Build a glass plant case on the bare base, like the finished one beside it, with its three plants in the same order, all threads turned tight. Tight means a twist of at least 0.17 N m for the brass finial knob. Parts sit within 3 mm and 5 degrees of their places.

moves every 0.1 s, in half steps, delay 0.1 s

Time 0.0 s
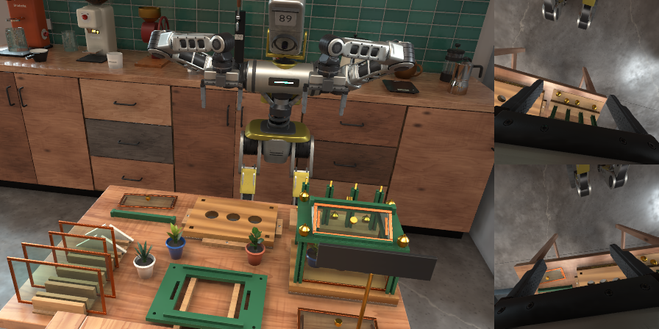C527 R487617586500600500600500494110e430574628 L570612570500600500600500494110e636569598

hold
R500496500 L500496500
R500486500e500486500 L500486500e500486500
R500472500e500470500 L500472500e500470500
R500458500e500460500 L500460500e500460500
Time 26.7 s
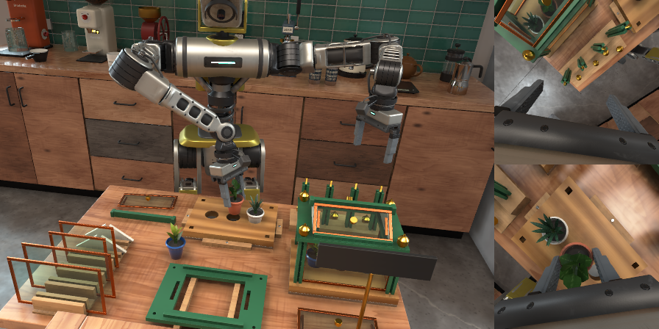C527 R502664507519597485439500421054e435567504 L593616503500600500456500590110e613560572

hold
hold
hold
R495506504500498500500
R492512507
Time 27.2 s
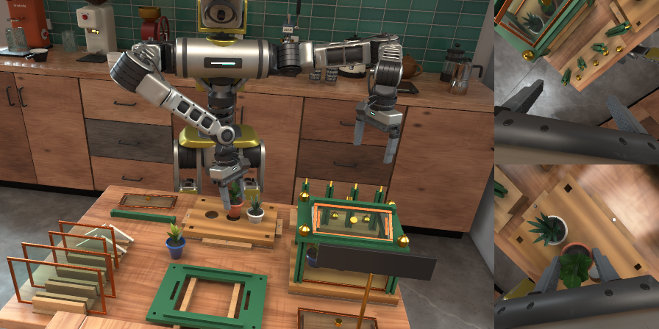C527 R502664507519597485439500421054e435567504 L593615503500600500456500590110e612559572

R493520504
R498524501
R500524500
R500520500
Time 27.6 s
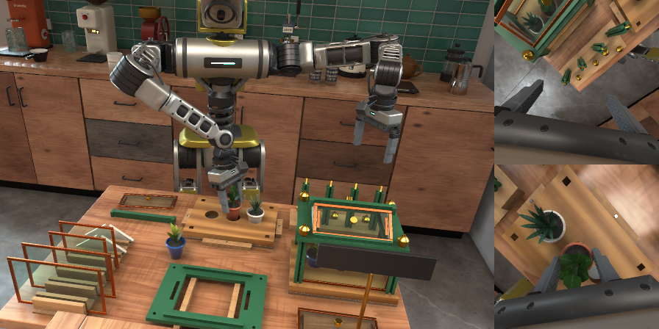C527 R500669508519597485439500421054e435571504 L593615503500600500456500590110e612559572

hold
R500502500
hold
hold
R500500500500500500513
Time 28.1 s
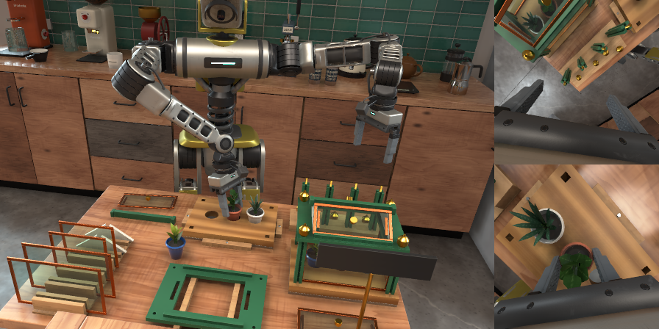C527 R501671508519597485439500421054e435572504 L593615503500600500456500590110e613559572

hold
hold
hold
R500490500
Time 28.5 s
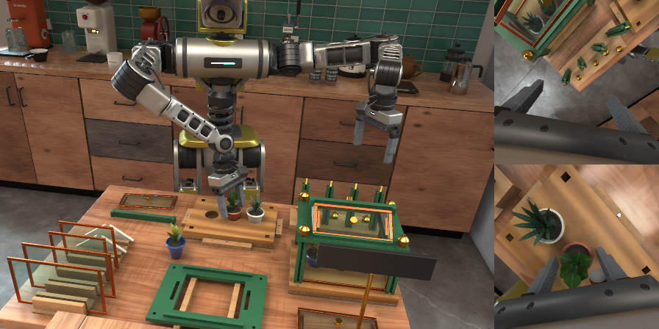C527 R501671508519597485439500421067e435572504 L593615503500600500456500590110e612559572

R500470500
R500446500
R500426500e485440505
R498414501e482432508
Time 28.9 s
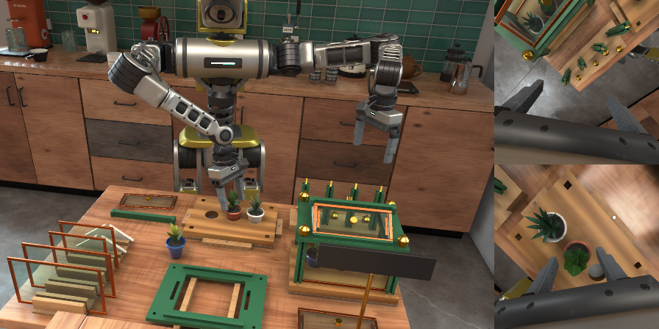C527 R501660508519597485439500421067e433564504 L593615503500600500456500590110e613559572

R497408497e477434512
R487414485503500501500
R468426467506500504500
R451454447507500508500
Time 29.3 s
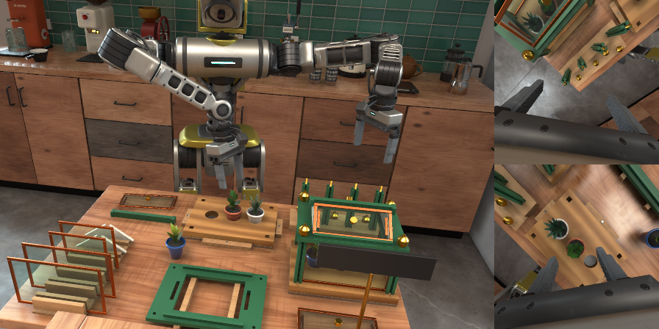C527 R496640503517598487439500421067e425552507 L593615503500600500456500590110e613559572

R437488430508500510500
R428514423508500512500
R425524420508500512500
R427528421508500512500
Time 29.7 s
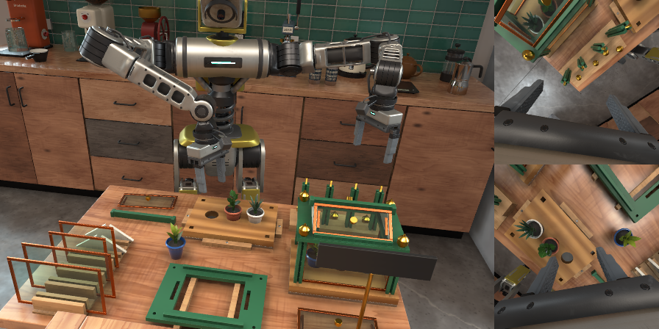C527 R482642489510599493439500421067e414555508 L593615503500600500456500590110e613559572

R427528421508500512500
R431526426508500512500
R438524434506500511500
R455524454504500507500
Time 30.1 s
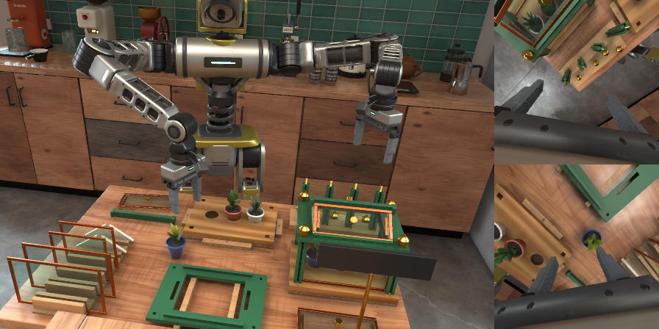C527 R467648473502600499439501421067e411562508 L593615503500600500456500590110e613559572

R477526474
R490520489501500502500
R497510497
hold
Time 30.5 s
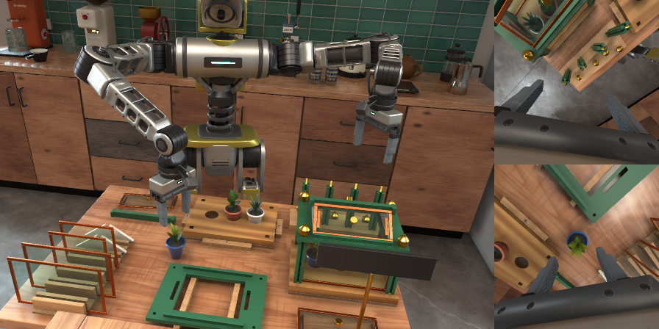C527 R464652469500600501439501421067e411565507 L593615503500600500456500590110e613559572

hold
hold
R502516499498500501500
R499536498e511510496
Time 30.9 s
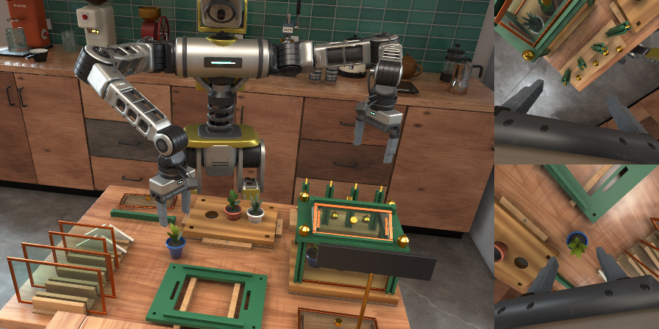C527 R464653469500600500439500421067e412566507 L593615503500600500456500590110e613559572

R497554499e515526493
R499564498e515536493
R502568499
R500562500
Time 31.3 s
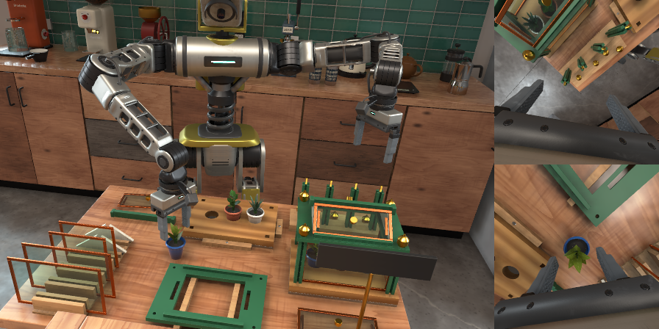C527 R464668469500600500439500421067e415573506 L593615503500600500456500590110e613559572

R500548500
R500532500
R500516500
hold
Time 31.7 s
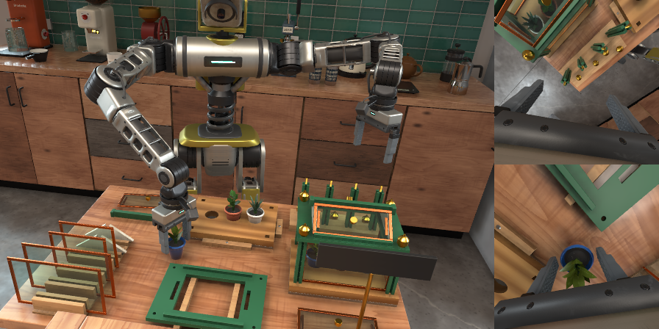C527 R464674469500600500439500421067e417578505 L593615503500600500456500590110e613559572

hold
hold
R500498500500500500497
hold
hold
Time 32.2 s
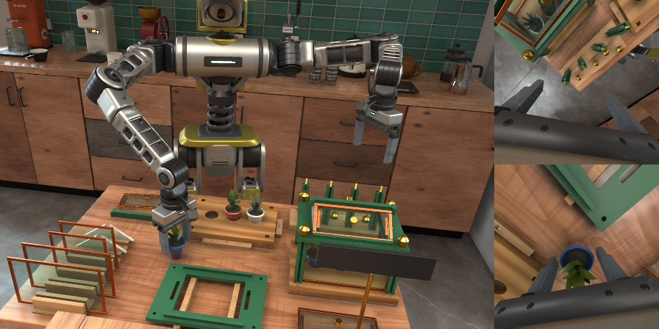C527 R464674469500600500439500421064e417578505 L593615503500600500456500590110e613559572

R500500500500500500497
hold
R498500501500500500497
hold
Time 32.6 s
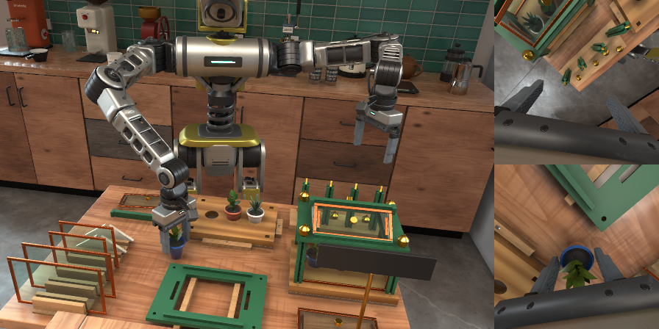C527 R464674469500600500439500421058e417578505 L593615503500600500456500590110e613559572

R500500500500500500497
hold
R500500500500500500497
hold
R500500500500500500497
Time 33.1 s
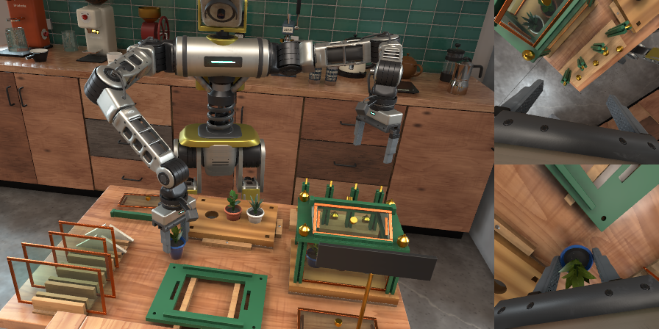C527 R464674469500600500439500421054e417578505 L593615503500600500456500590110e613559572

R500492500
R500476500
R504452505
R509430516
R517422532
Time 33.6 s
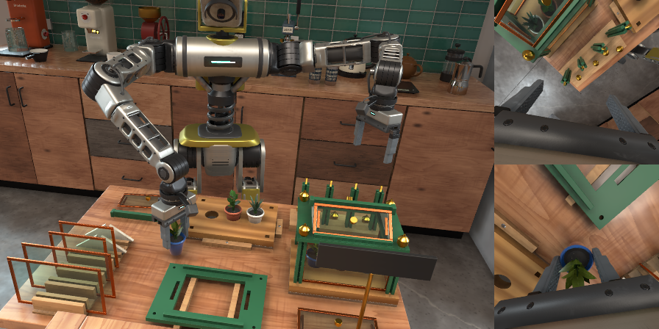C527 R464667470500600500439500421053e414571506 L593615503500600500456500590110e613559572

R525424549
R531428561
R533432567e501444510
R534436571e506446511
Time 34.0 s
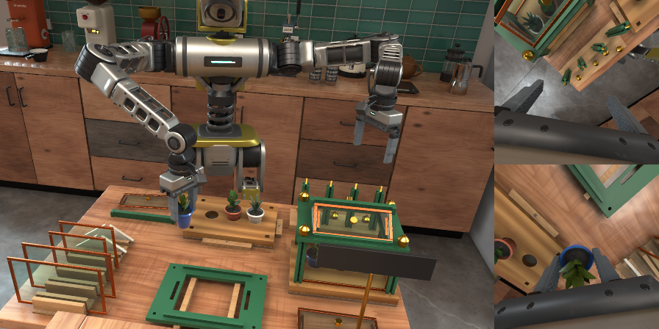C527 R470650481500600499439500421053e412559508 L593615503500600500456500590110e613559572

R537436572e510448511
R537438572
R537442574
R536462570
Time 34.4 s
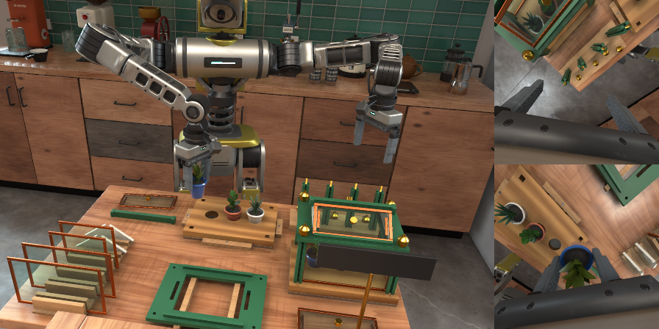C527 R479635499500600499439499421053e415549510 L593615503500600500456500590110e613559572

R534494564
R525532551
R516564528
R507582515
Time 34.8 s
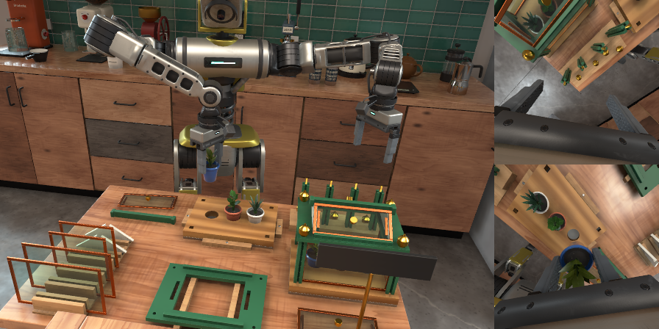C527 R484638509500600500439499421053e422550508 L593615503500600500456500590110e613559572

R501586504
R500580500
R500574500e526544489
R500560500e523536492
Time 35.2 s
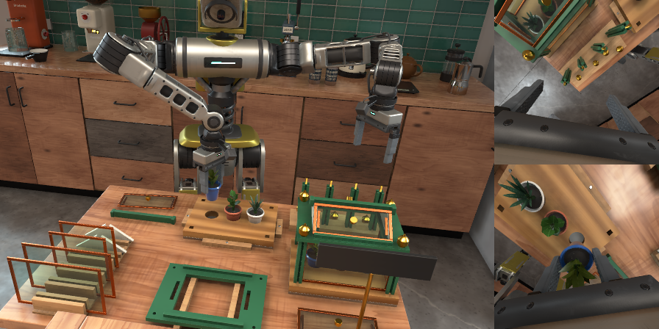C527 R485656510500600500439500421053e427560505 L593615503500600500456500590110e613559572

R500540500e513524496
R500522500
R500508500
hold
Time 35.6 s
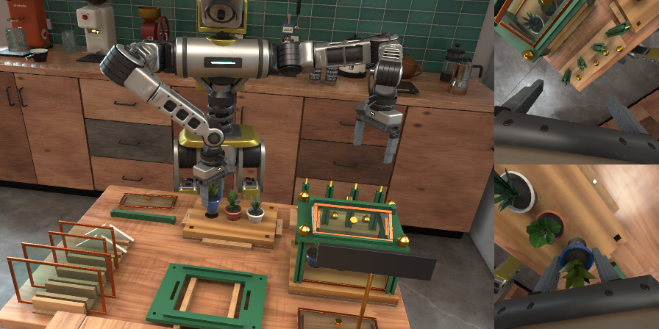C527 R485665510500600500439500421053e429564505 L593615503500600500456500590110e613559572

hold
R498508501
R498520501e495522497
R500526500e491536497
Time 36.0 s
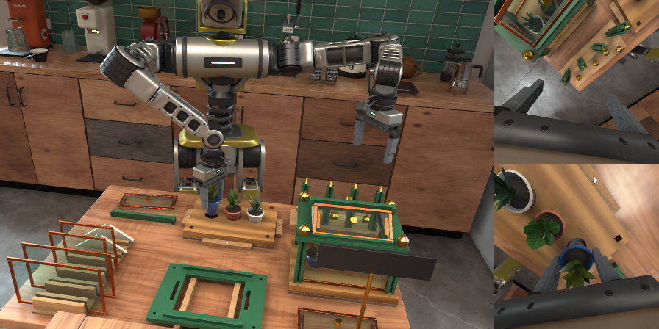C527 R484667510500600500439500421053e429566504 L593615503500600500456500590110e613559572

R500526500e495532497
R499522498e497526499
R500518500e502518499
R500510500e502506499
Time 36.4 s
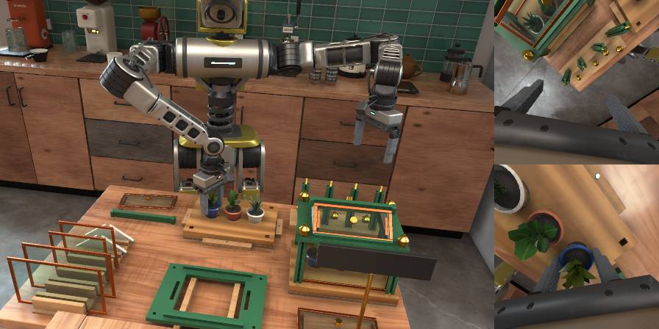C527 R484672510500600500439500421053e428572504 L593615503500600500456500590110e612560572

hold
hold
hold
R500502500500500500513 L500500500500500500460
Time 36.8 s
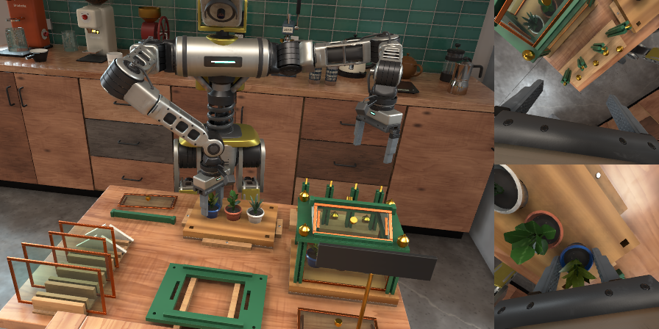C527 R484672510500600500439500421054e428572504 L593615503500600500456500590110e613559572

L500500500500500500460
L500500500500500500460
L500500500500500500471
hold
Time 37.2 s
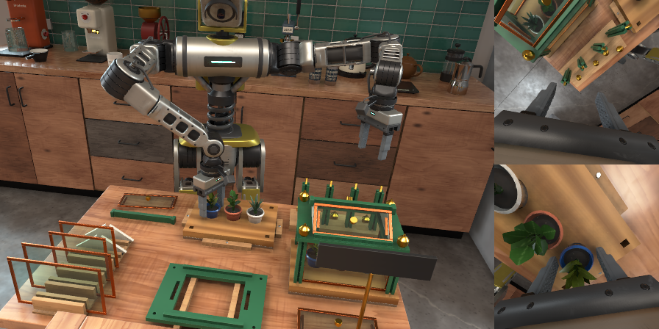C527 R484672510500600500439500421067e428572504 L593615503500600500456500590048e613559572

hold
R500496500 L498500501
R500480500 L485508501500506500500
R500462500 L468516504500514500500
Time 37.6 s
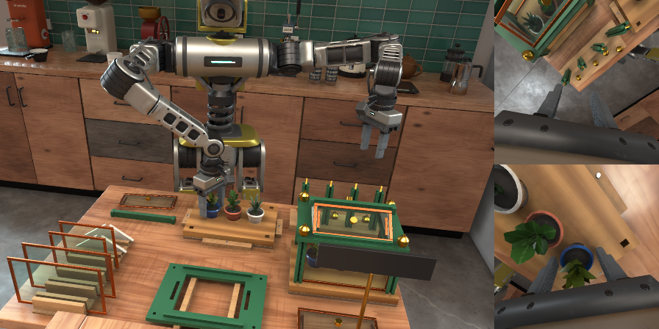C527 R485670510500600500439500421067e428571504 L592616503500600500457500590048e612559572

R500440500 L446526508500522500500
R498422501 L429536509500530500500
R498412501 L417542509500534500500
R496412499 L413542510500536500500
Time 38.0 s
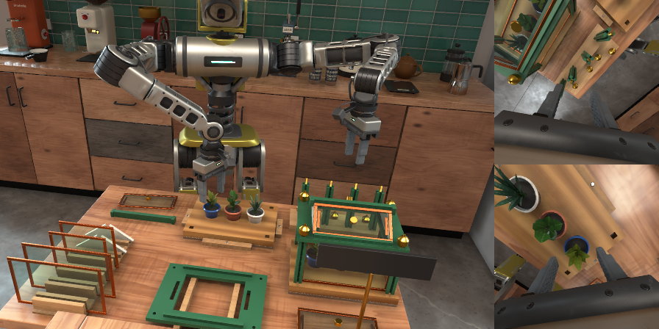C527 R484655510500600499439500421067e423561505 L578623505500600500477500597048e611559567

R488412496 L413542510500536500500
R476414491e457446523 L415544511500536500500
R457422485502498499500e440452529 L423540509501532502500
R439432480 L435532507499528503500
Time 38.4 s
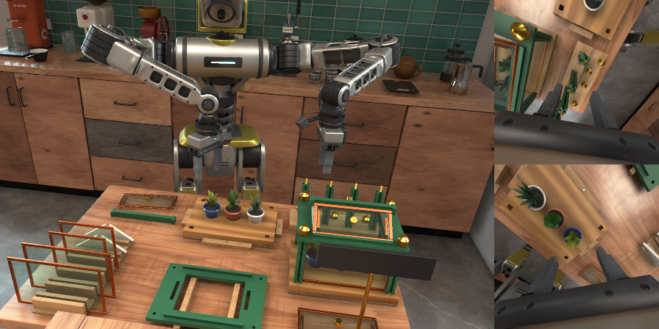C527 R477634508501600500440500420067e413550510 L558633507500600500505500600048e607559558

R422448473501496502500 L453520505498520501500
R412462470 L470514506500512500500
R405474468500498500500 L486506503
R403480467500496500500
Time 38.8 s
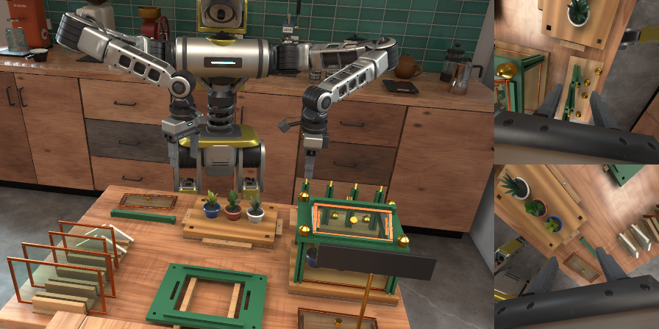C527 R460627502501600500441500419067e394548519 L552636508500600500513500599048e605559553

R400482466 L500500500
R402480465501498502500e432510554
R402480465501496502500e440512554 Le498494501
R403480467e446516552
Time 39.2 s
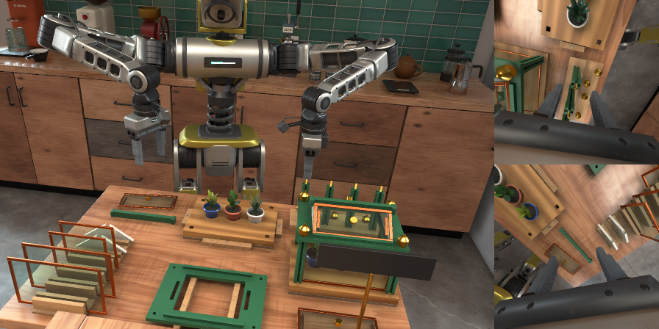C527 R439623495501600500443501418067e378551531 L552636508500600500513500599048e604559553

R401482468e451520550
R400482466498496501500e458528546
R400482466e465534539
R403482467501496502500
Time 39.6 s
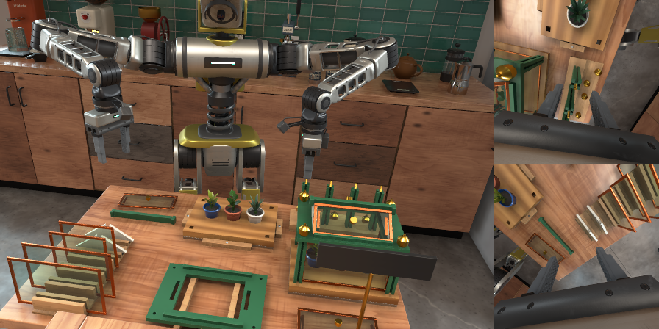C527 R417619488501600500445500416067e369557541 L552636508500600500513500599048e604559553

R415484472
R429484475
R447488482498498501500
R466494488
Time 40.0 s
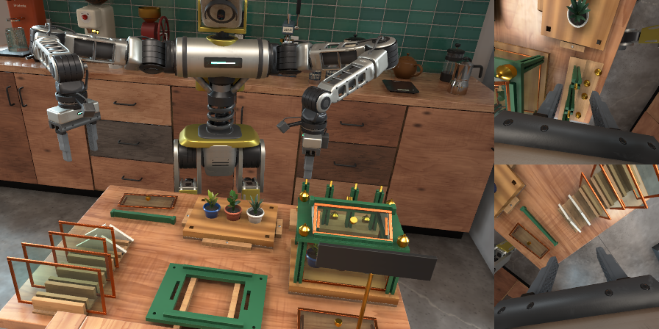C527 R401615483500600500447500415067e366560546 L552636508500600500513500599048e604559553

R485498494
R497500497501500502500
R500500500
hold
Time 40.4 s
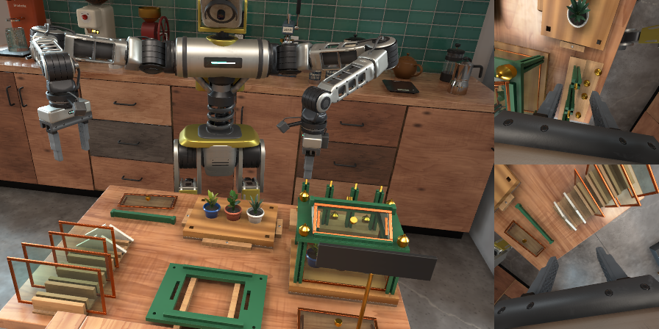C527 R399615482500600500447500415067e366560546 L552636508500600500513500599048e604559553

L500502500
L499512498500502500500
L501528497
L501544497
L500556500
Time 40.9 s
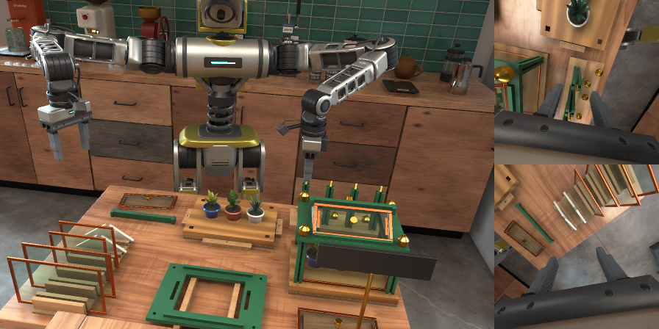C527 R399615482500600500447500415067e366560546 L553641507500600500514500599048e604561551

L498558501
L500552500
L500538500e500526494
L500524500e501522497
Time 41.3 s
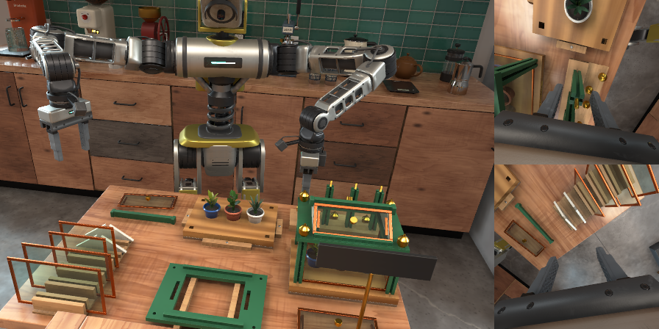C527 R399615482500600500447500415067e366560546 L552652508500600500514500599048e603566548

L500512500e503516501
Le500506500
hold
hold
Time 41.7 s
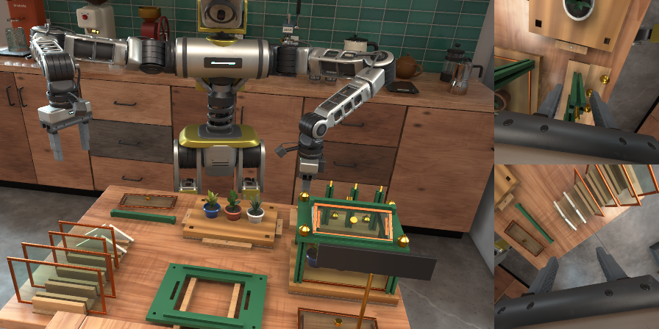C527 R399615482500600500447500415067e366561546 L552654507500600500514500599048e603568548

L500500500500500500460
L500500500500500500460
L500500500500500500460
hold
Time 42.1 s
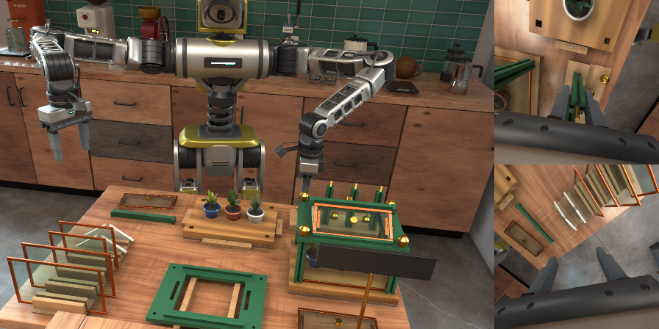C527 R399615482500600500447500415067e366561546 L552654508500600500514500599019e603568548

L500496500
L500480500
L500460500
L500438500
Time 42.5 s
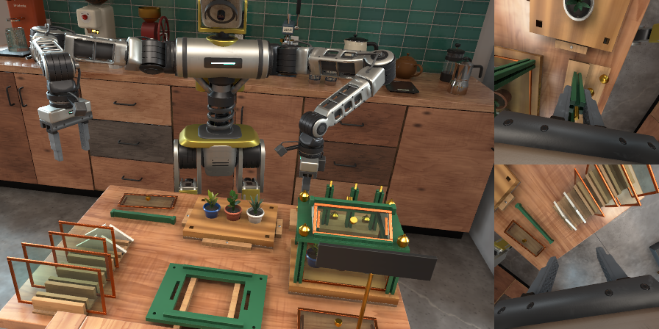C527 R399615482500600500447500415067e366561546 L552651507500600500514500599020e604566550

L500420500
L493412498
L484412497e498462507
L464418493e483458487
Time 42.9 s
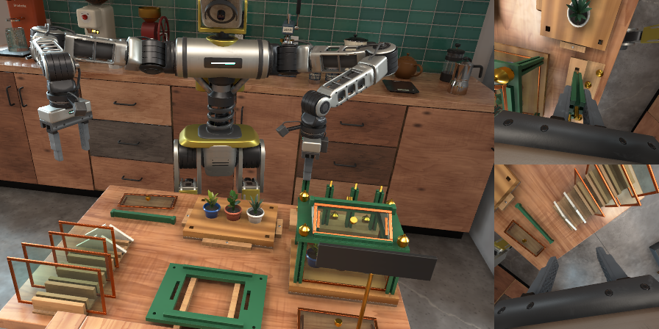C527 R399615482500600500447500415067e366560546 L552634507500600500514500599020e604560553

L444428489e471460470
L422450486e454466450
L406470483e441472437
L399488481e428478431
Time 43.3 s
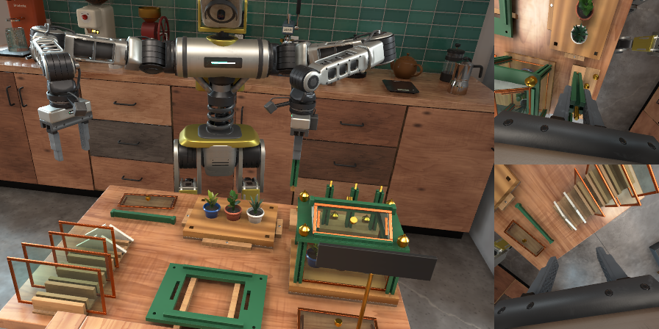C527 R399615482500600500447500415067e366560546 L538620505501600500514500599020e595552543

L396498480e423484433
L394504480e416492437
L392504479e413498443
L392504481e410498450
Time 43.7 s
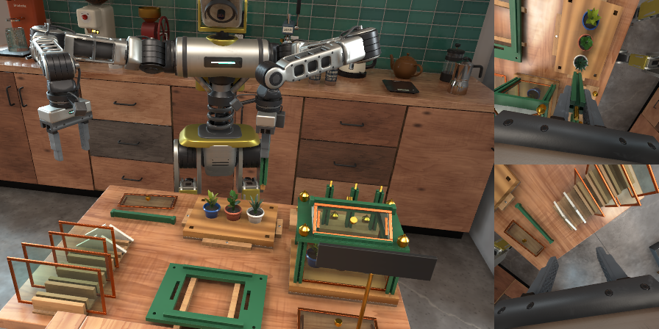C527 R399615482500600500447500415067e366560546 L515620501501600500514500599020e576550529

L394502480
L396504480
L396508480
L401522482
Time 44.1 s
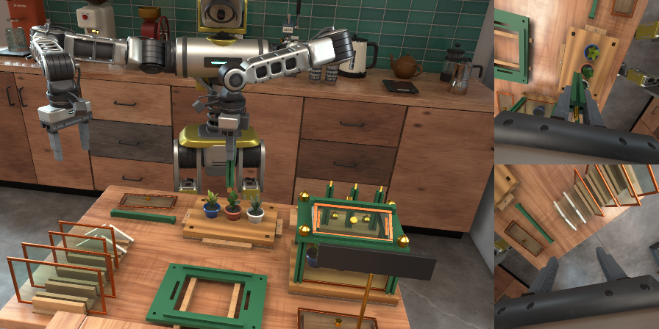C527 R399615482500600500447500415067e366560546 L492621497501600500514499599020e555551520

L410536484
L428556486
L447574488
L470580491
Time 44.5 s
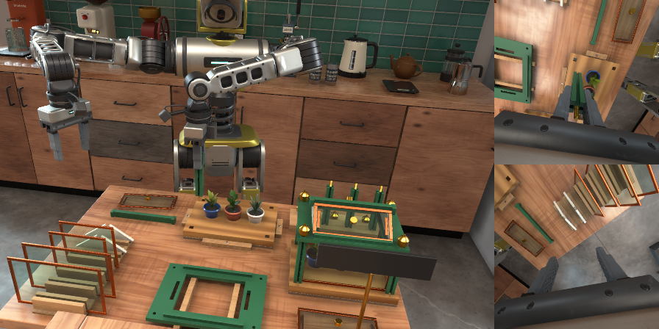C527 R399615482500600500447500415067e366560546 L474630494500600501514499599020e538560517

L486576496
L497558499
L500536500
L502516499
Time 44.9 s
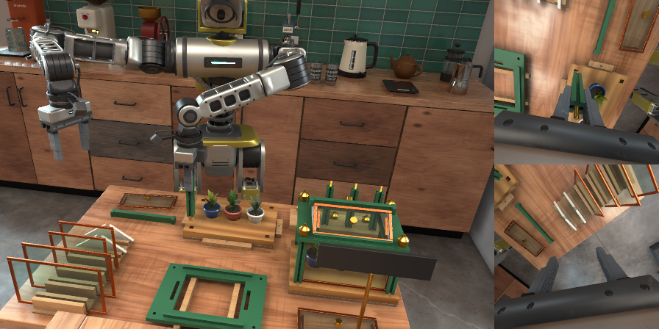C527 R399615482500600500447500415067e366560546 L471645493500600500514500599020e535567516

hold
L502500499
hold
L500500500
L500504500
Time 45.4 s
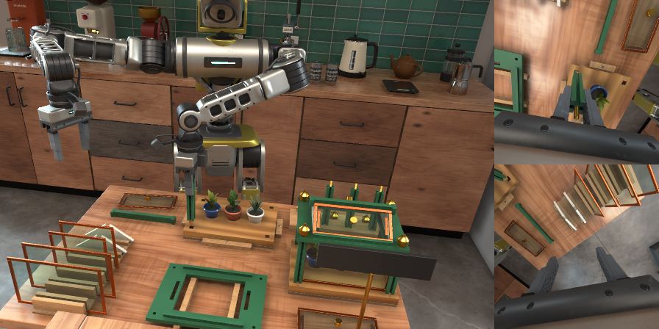C527 R399615482500600500447500415067e366560546 L471646493500600500514500599020e535568516

L500510500500498500500
L500512500
L499512498e492498501
L499510498e496498501
